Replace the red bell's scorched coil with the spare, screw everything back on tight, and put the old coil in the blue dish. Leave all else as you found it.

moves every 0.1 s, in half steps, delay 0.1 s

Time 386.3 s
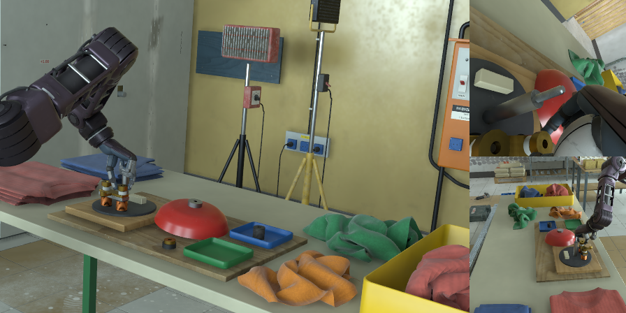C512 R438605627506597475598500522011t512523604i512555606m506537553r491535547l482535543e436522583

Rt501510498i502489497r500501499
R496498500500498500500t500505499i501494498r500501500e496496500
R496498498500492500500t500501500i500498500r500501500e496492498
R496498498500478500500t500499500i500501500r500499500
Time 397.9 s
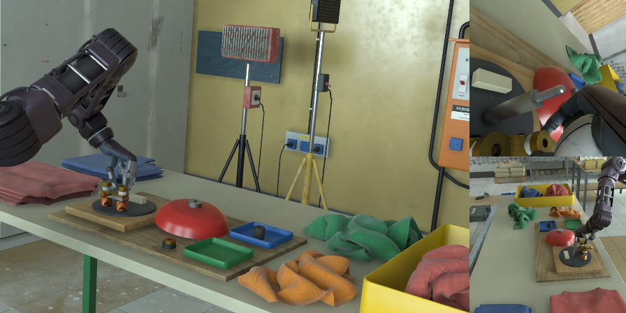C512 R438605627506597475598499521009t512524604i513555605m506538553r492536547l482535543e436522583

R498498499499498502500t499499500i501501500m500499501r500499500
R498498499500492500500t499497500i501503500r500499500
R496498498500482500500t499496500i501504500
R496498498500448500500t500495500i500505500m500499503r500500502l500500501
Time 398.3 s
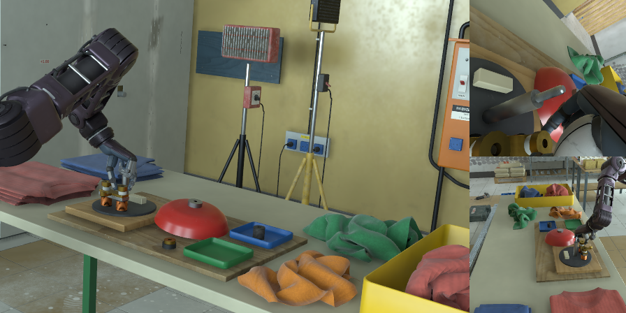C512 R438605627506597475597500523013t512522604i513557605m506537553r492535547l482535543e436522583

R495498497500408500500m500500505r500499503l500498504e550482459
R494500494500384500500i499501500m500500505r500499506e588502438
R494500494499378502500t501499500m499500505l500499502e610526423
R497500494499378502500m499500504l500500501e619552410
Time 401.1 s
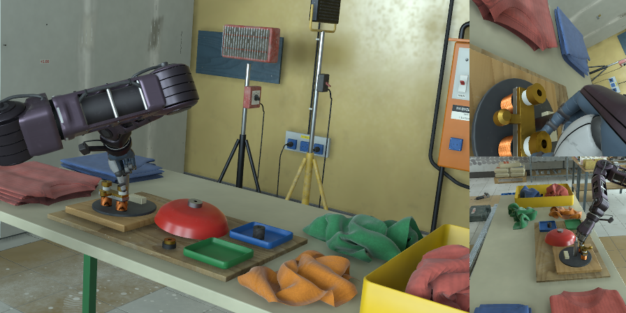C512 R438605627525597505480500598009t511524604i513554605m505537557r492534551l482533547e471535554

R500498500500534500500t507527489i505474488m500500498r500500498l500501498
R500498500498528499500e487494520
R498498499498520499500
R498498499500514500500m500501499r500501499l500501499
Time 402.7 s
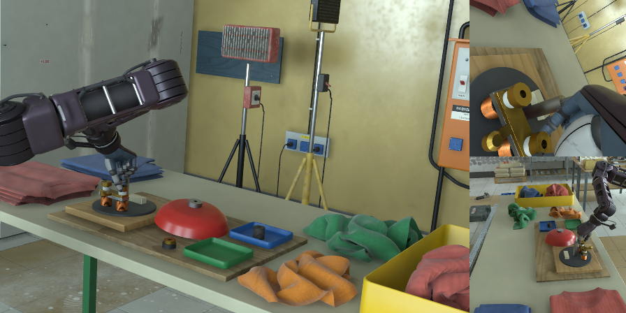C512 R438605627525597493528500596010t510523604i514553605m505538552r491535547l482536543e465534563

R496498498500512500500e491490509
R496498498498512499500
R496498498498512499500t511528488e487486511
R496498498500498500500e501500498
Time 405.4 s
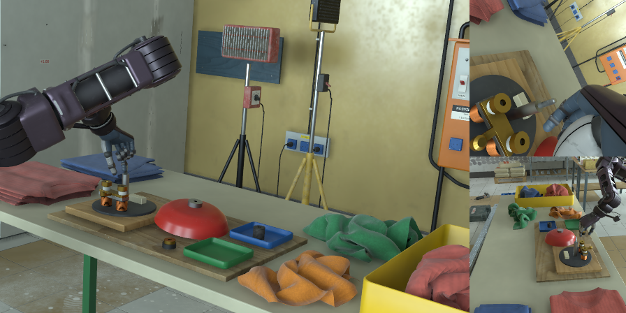C512 R436593624524597491534500594021t513516604i513563605m505536562r491534555l482533550e461522561

hold
hold
hold
Rt500497501i501504501m500500505
Rt500488501i503514501m499504521
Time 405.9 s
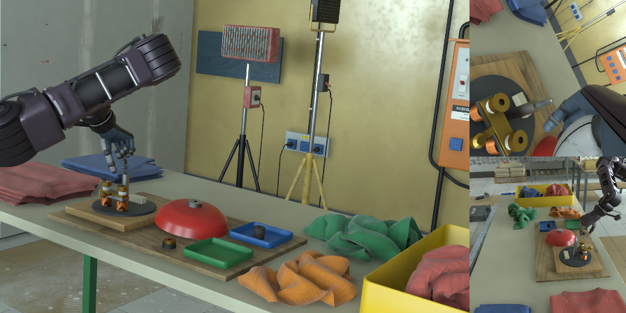C512 R436592624524597491534500594021t513516604i513563605m505536562r491534555l482533550e461522561

Rt500480500i504519500m499524537
Rt500477498i505519498m499544537
Ri505514498m500545524
Rm502533506
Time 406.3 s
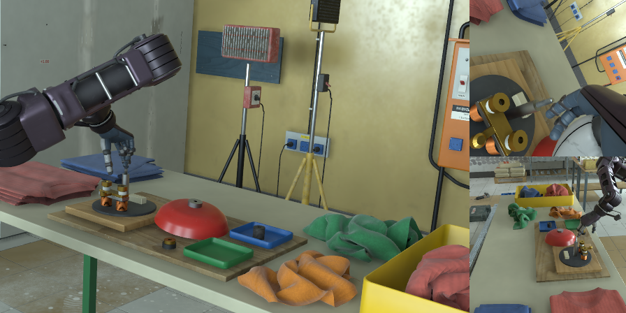C512 R436592624524597491534500594074t513493604i518585605m504573606r491534555l482533550e461522561

Ri502504499m501516499
Rm501507499
hold
hold
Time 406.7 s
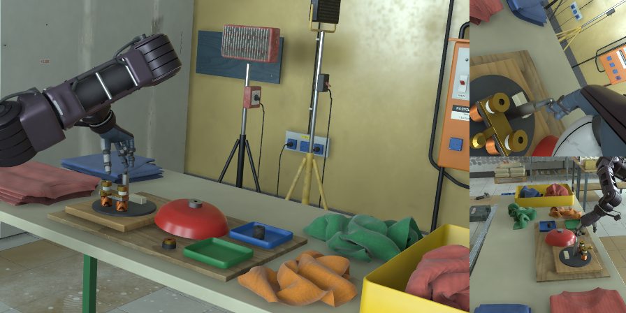C512 R436592624524597491534500594081t513490603i520587605m505590605r491534555l482533550e461522561

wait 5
R512498499503504504500t500514501i500491500m500491499
R533496497504508509500t500517501i500488500m500488499
R562504495506512514500i500489500m500488500
R583514493507512517500t500505500i500492500m500489501
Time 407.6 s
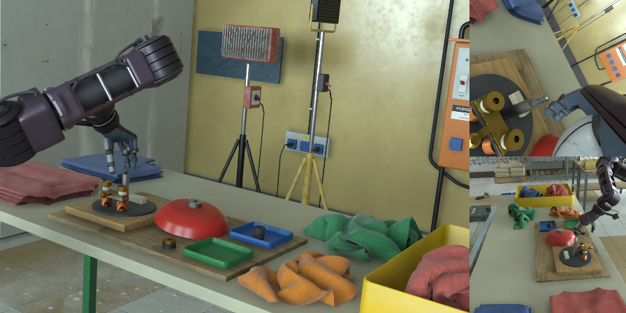C512 R439592624521597492537500593068t513500605i520579606m505582605r491534555l482533550e463523558

R600522492509514516500t500503500i500495500m500494500e546536436
R606526493509516516500i500496500m500495500e540538438
R606528493509516516500t500507500i500499500m500499500e534540441
R604530492509514516500t500514499i500496500m500496500r500500498l500500499e528542447
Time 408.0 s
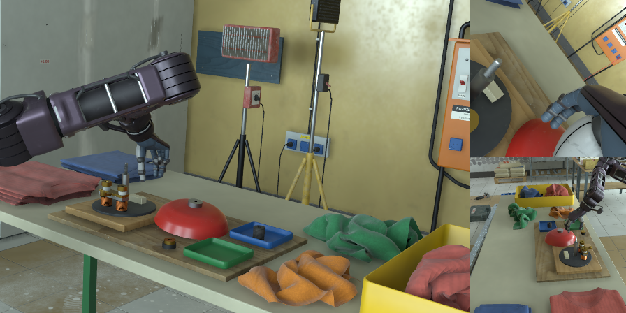C512 R458596623508600496546500589052t513507604i520571605m505572605r491534555l482533550e472531545

R596530490511514517500t499500500i500499500m500499500r500500501l500499500e523540453
R583530493510514515500t500496500r500500501e516534466
R560526494509514512500
R538522498509510509500i500501500
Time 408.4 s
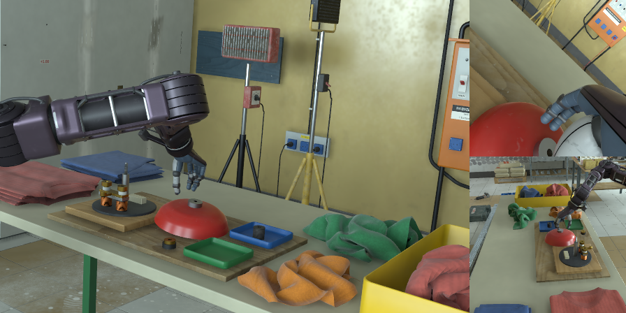C512 R478603621495600503555500583046t512512604i520569605m505570605r492534555l482532550e477539536

R517512498506506506500
hold
hold
hold
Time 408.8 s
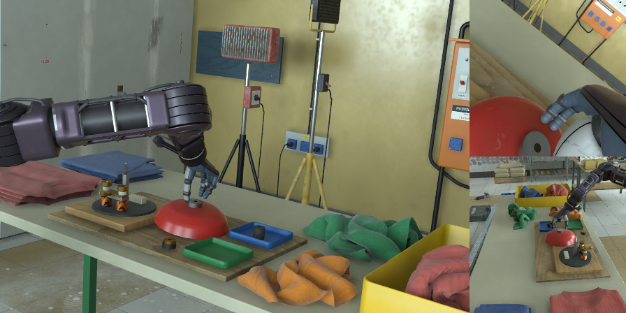C512 R484606621491599507559500581049t513508604i520570605m505571605r492534556l482532550e478542534

hold
R497512501t500506500i500495500m500495500
R496526500
R496522498i500495500m500495500
Rt500504500i500495500m500495500
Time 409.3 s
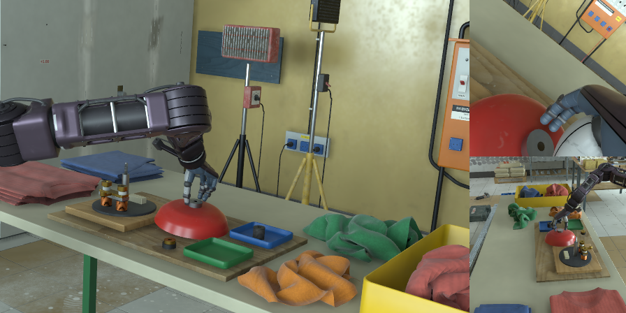C512 R483609621491599507559499581042t513512604i520567605m505567605r492534556l482532550e478543535

Rt500504500i500495500m500495500
Rt500504500i500495500m500495500
Rt500504500i500495500m500495500
Rt500504500i500495500m500495500
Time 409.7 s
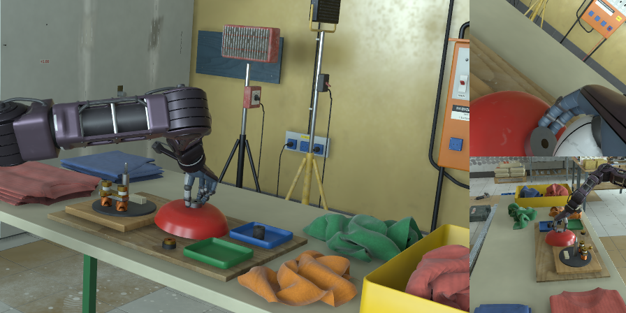C512 R483610621491599507559499581033t513516604i520561605m505562605r492534556l482532550e478544535

Rt500499500i500494500m500495500
Rt500507499i500497499m500497499
Rt502522494i499491497m500491497r500500498l501501498
Rt503536487i498485495m499486494
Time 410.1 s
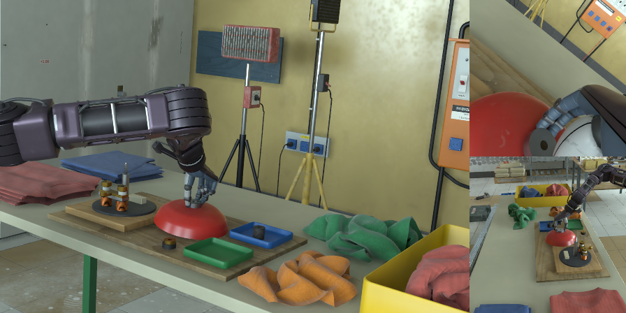C512 R483610621491599507559499581028t513517605i520557605m505559605r492534555l482532550e478544535

Rt504538484i498483494m499484493r500500497
Rt504538483i497481493m499482492l501500498
R499498502r500500498
R499492502m500481492r500500498l500500498
R497480501r500500498l500500498
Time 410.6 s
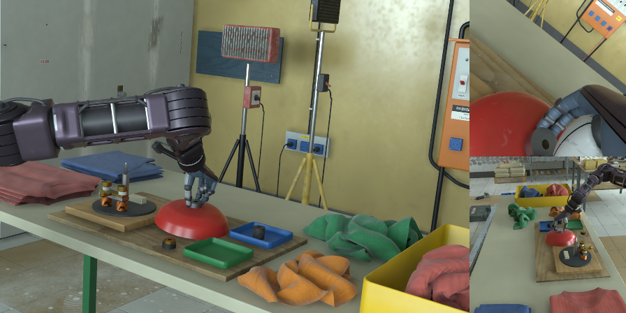C512 R483610621491599507559500581025t513520604i519557605m504559605r492534552l483533547e478544535

R495452502
R486424504499500497500r500500498l500500498
R470402509497500496500
R455392517497500496500
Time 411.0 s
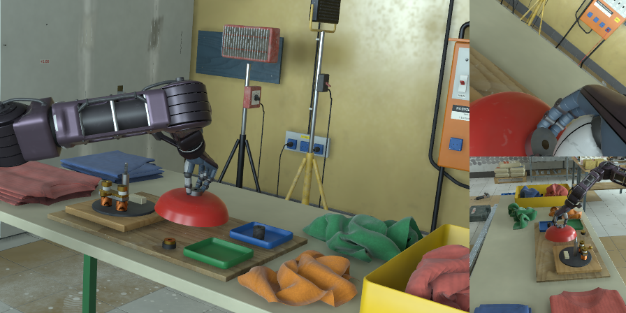C512 R481597622492599506559500580025t513520604i519557605m504559605r492534550l482533544e477538534

R438396523497500496500t504536483r500501498l500501499
R423410529497500496500
R411424534497500496500e468446546
R405436537497500496500e462446554
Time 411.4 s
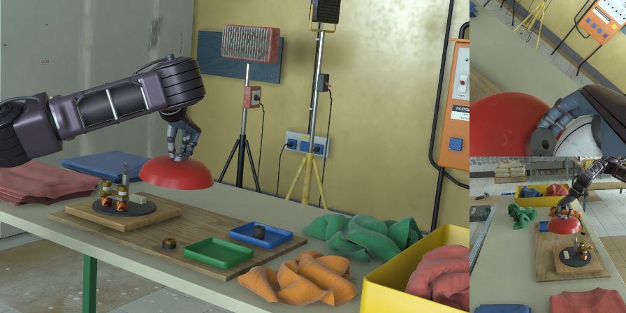C512 R469580627494600505559500580025t513520604i519557605m504559605r492535548l482534543e474531538

R398454538497500496500e458454561
R396472537497500496500t503536484r500501499l500501499e455464567
R403496536497500496500e456478565
R417520532497500496500e460492562
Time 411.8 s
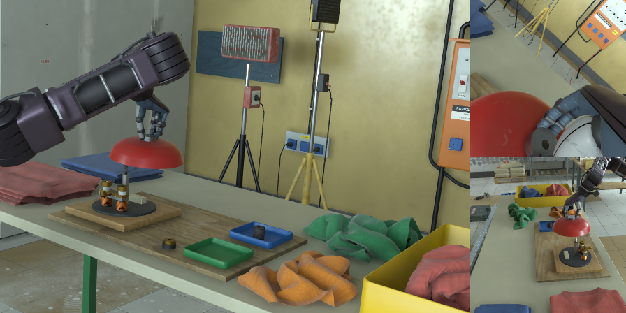C512 R449573634497600502560500580025t513520604i519557605m504559605r492535548l482535543e466521551

R438548521497500496500e474510552
R459560512e484518542
R478558506499498497500e493522530
R490542501e497518519
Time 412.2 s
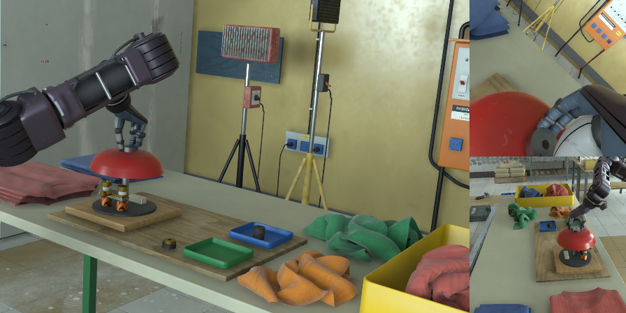C512 R438583639499600501560500580025t512520604i519557605m504559605r492536547l482535542e460522562

R494520499498500499500
hold
hold
hold
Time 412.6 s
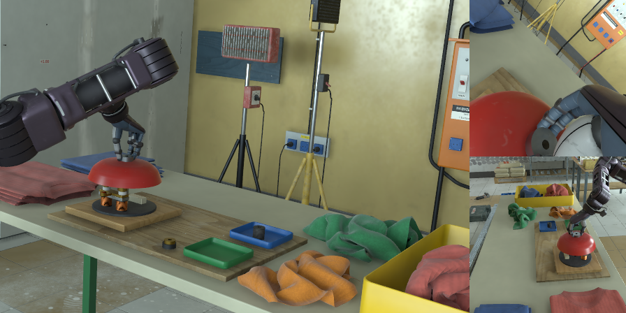C512 R437588639500600500559500580025t512520604i519557605m504559605r492536547l482535542e459524565

hold
hold
R498494499
hold
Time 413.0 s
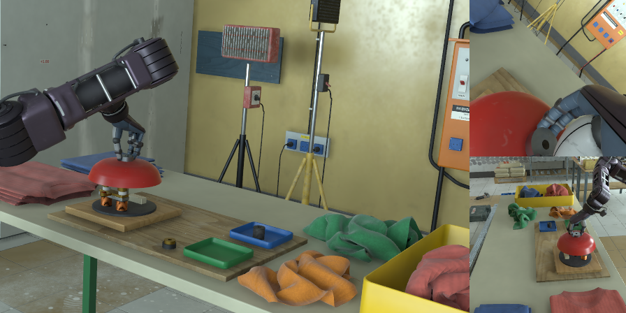C512 R437588639500600500559500580025t512520604i519557605m504559605r492536547l482535542e459524565

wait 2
R496496498501500498500
R496498500500500496500
R496502500
R496506500
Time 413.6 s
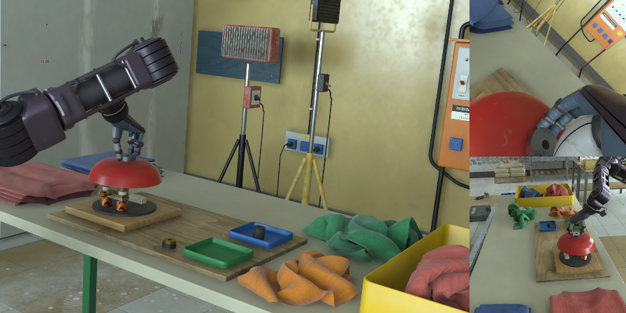C512 R437588639501600500559499580025t512520604i519557605m504559605r492536547l482535542e459524565

R496508498
R498506499
R498506499
R496508498
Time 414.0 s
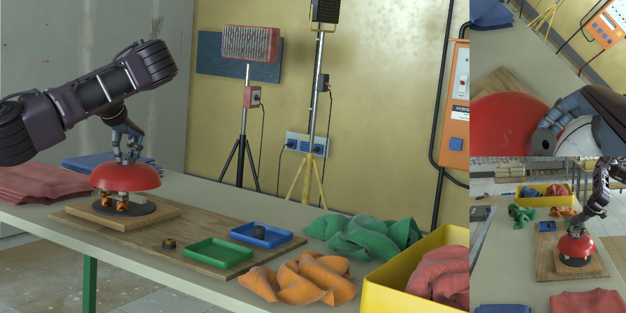C512 R437591639501600500559499580025t512520604i519557605m504559605r492536547l482535542e459526566

R496508498
R496508500
R497506501
R498506499
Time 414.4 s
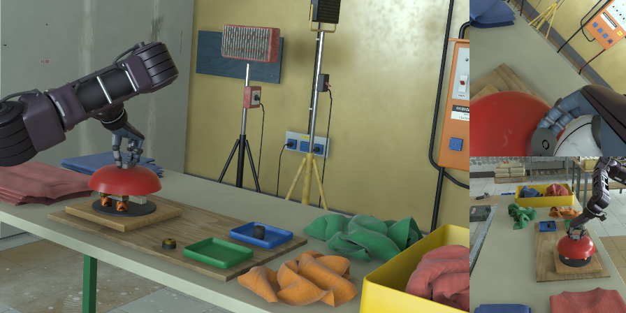C512 R437593639501600500559499580025t512520604i519557605m504559605r492536547l482535542e459527567

R496506498
R496508498
R496508498
R498506499
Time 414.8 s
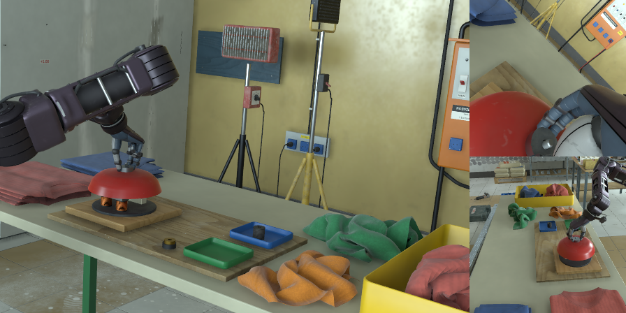C512 R437595639501600500559499580025t512520604i519557605m504559605r492536547l482535542e459528567

hold
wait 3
R496500500t501522493i499489497m500489496
Rt500502500i500499500m500499500
Rt500498500i500502500m500502500
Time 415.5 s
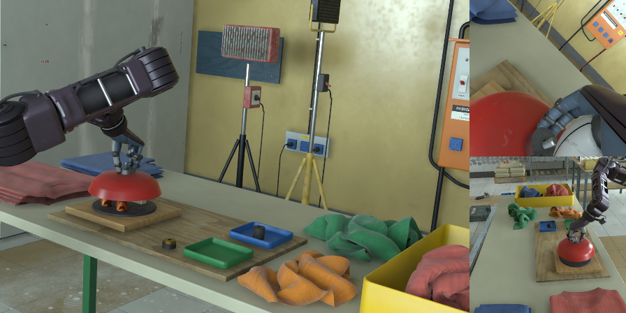C512 R437596639502600500559499580027t512519605i520557605m504559605r492536547l482535542e459529568

R498498499t500496500i500504500m500504500
Rt500492499i500508500m500508500r500500501l500500501
Rt501493500i500508500m501507500r500500503l500499503
Rt501497500i500504500m501502500r500499503l500498505
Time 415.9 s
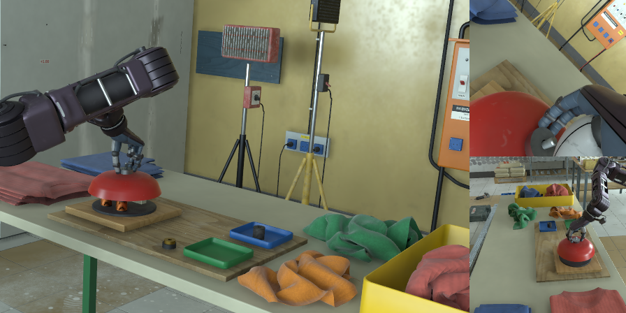C512 R437596639502600500559499580038t512513604i520563605m504565605r492536548l482535543e460529567

Rt500501500r500498505l500499503
Rt500502500i500499500r500499503
Rt500502500r500500503l501499502
R496494500r500500503l501499503
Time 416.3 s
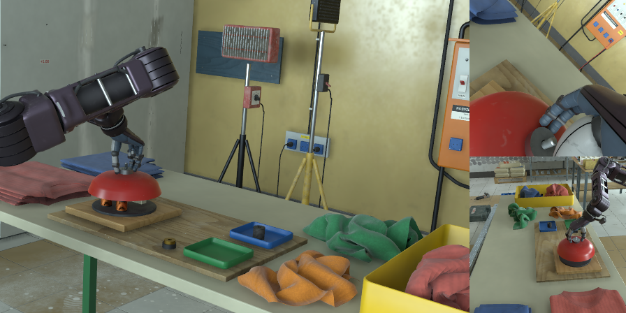C512 R437596639502600500559499580040t513513604i520565605m505566605r492534552l481534546e460529567

R496484500r500500502
R496474500r500500502
R498466499r500500501l500500501e496478491
R496460495e494474490
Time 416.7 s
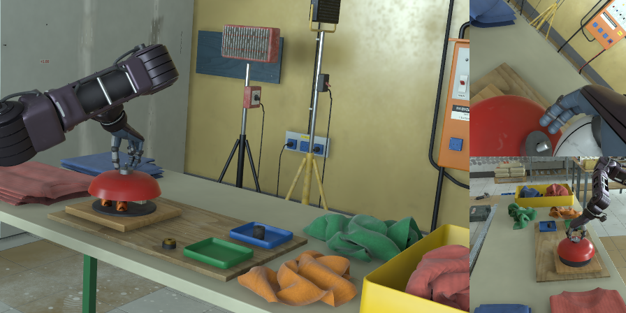C512 R437593639501600500559499580039t513513604i520565605m505566605r492534555l482533549e459527567

R491456491e496474486
R489462487e496478486
R489476487
R490488490
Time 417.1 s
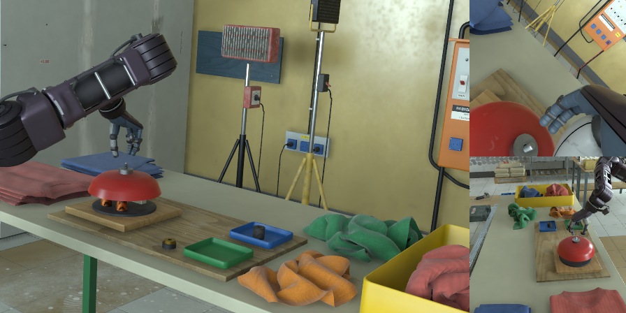C512 R436585637502600500559499580039t513513604i520565605m505566605r492534555l482533550e458522564

R492496493
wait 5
R497500501
hold
hold
hold
Rt500498501i500503501m500497499
Rt500491501i498510501m499486491
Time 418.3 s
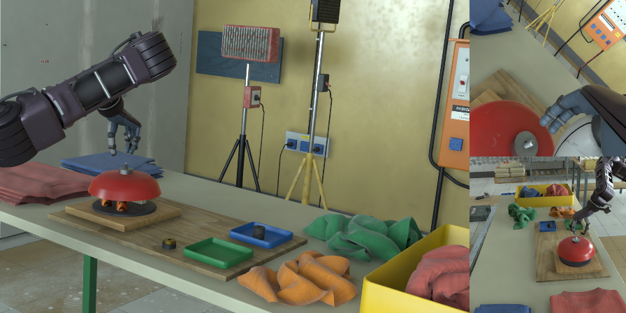C512 R435584636502600500559499580039t513513604i520565605m505566605r492534555l482533550e458521563

Rt500483500i495518500m499474475
Rt500480499i495520498m500475466
Rt500484498i495514497m501487470
Rm501496481
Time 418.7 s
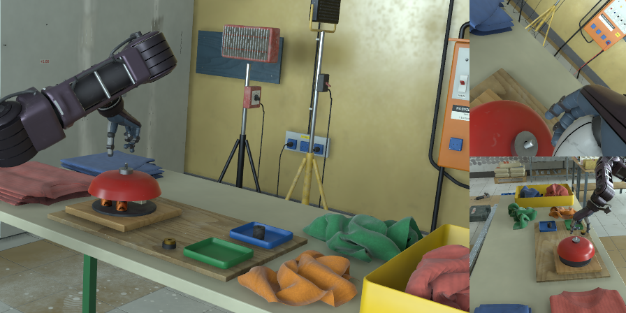C512 R435584636502600500559499580051t513499605i516583606m504541583r492534555l482533550e458521563

hold
Rm500499496
Rt500504501i499493501
R504502488500498500500t500511501i500483502
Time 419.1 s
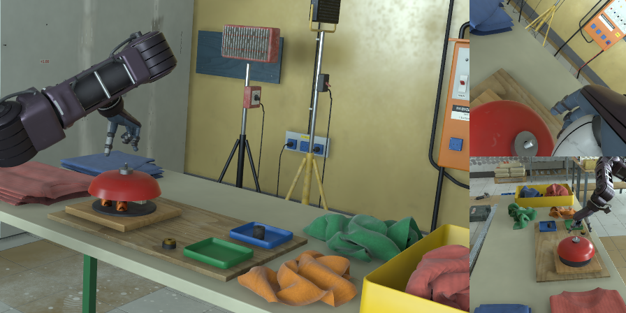C512 R435584636502600500559499580060t512490603i513589604m505537563r492534555l482533550e458521563

R514506474501496498500t500514501i500484501
R530516453501494498500t500513500i500487500
R543528437500494500500t500511500i500490500
R550540425500494500500t500506500i500495500e552522426
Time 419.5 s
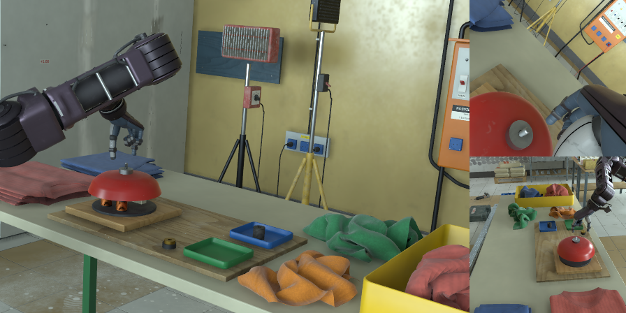C512 R439586631502600500557498582038t513503605i513572605m505536563r492534555l482533550e462522558

R553544419500494500500t500505500i500496500e549528417
R554548418501494498500t500503500e549538408
R554550418500492500500t500503500e547556400
R553550419502492501500i500496500e542570393
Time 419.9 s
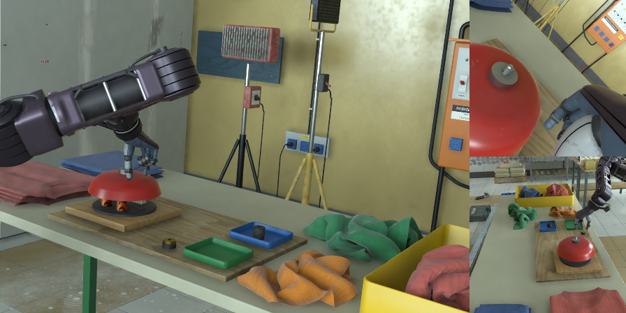C512 R451596613502600502553497585028t512511605i513565605m505536563r492534555l482533550e475532536

R555552418502492501500t501513498i501486498m500500498r500500498l500500499e533582384
R555552418501494498500t500504500i500496500m500500499r499500500l500501500e519578385
R554552420501494498500t500499500i500504500l500500501e503574386
R548550428501494498500m500500501r500500501l500500501e492560396
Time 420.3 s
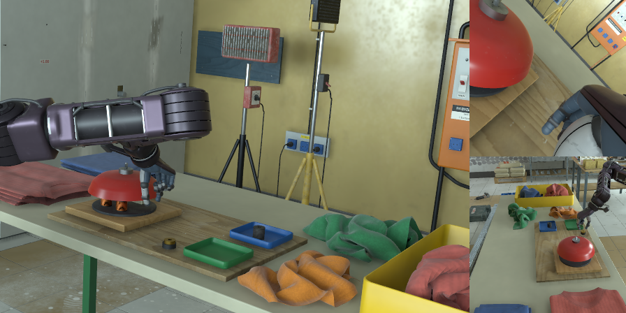C512 R463607596502600503548497587016t513518604i513558605m505536561r491534555l482533550e479548512

R542546439500494500500t500497500e486548413
R531536455500494500500t500499500e487538436
R521528470
R509516484500498500500
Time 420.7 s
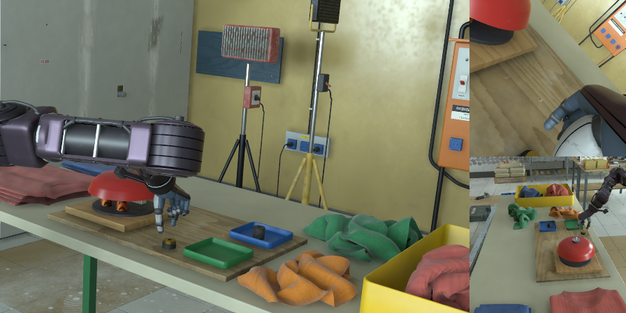C512 R471616584502600503544496590024t513514604i513565605m505536562r492534555l482533550e477556498

hold
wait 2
R499500502
Rt500505500i500496500
R499512502
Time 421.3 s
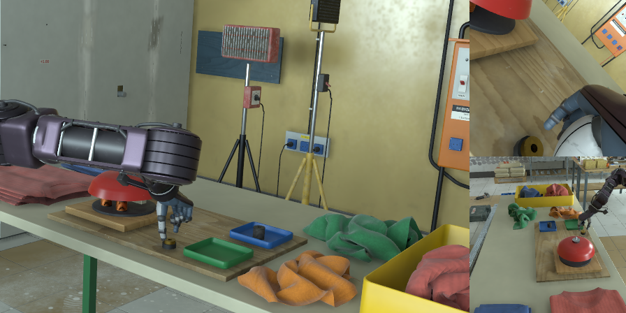C512 R472617583502600504544496590025t513513604i513565605m505536562r492534555l482533550e476556497

R497526501t500505500i500496500
R498522499t500504500i500496500
R500510500t500504500i500496500
Rt500504500i500496500
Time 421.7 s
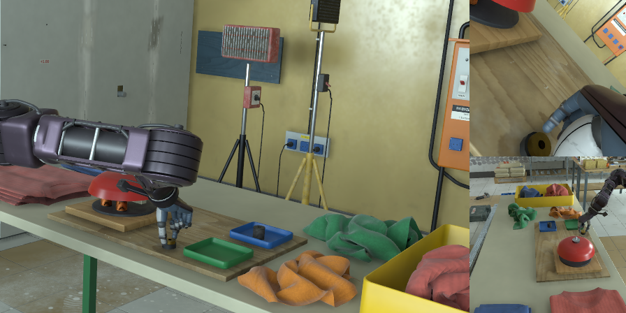C512 R472621583502600503544496590017t513519604i513561605m505536562r492534555l482533550e477557498

Rt500499500i500496500
Ri500496500
Ri500496500
Ri500496500
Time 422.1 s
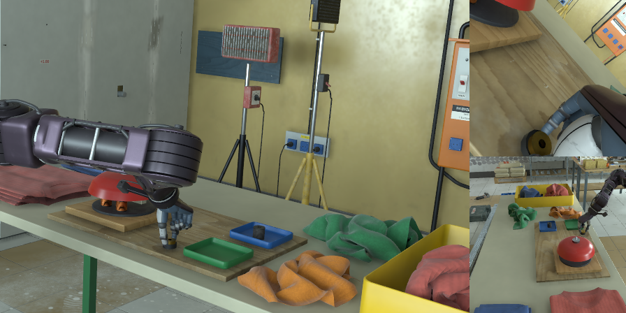C512 R472621583502600503544496590014t513520604i513556605m505536562r492534555l482533550e477557498

Ri500495500
Ri500495500
hold
Rt500506499i500496499l501500499
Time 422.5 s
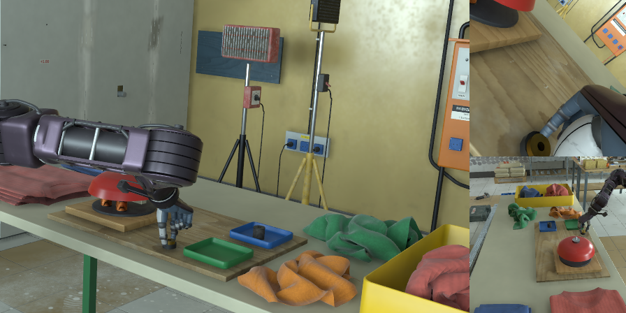C512 R472621583502600504544496590014t513518605i513553606m505536562r492534555l482533550e477557498

Rt501511498i502492497m500500498r500500498l501500498
Rt501515497i502489496m500500497
Rt501513497r500500497l501500498
Rt501513497i502488496m500500497l500500498
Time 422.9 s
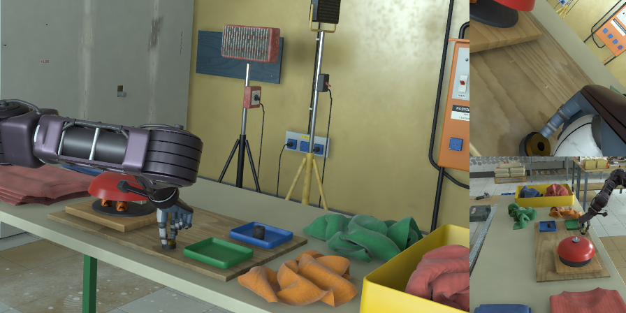C512 R472621583502600504544496590012t513520604i513552605m505536560r492534554l483533549e477557498

Rm500500497r500500498
Rr500500498l500500498
hold
Ri501488496m500500497r500500498l501501498
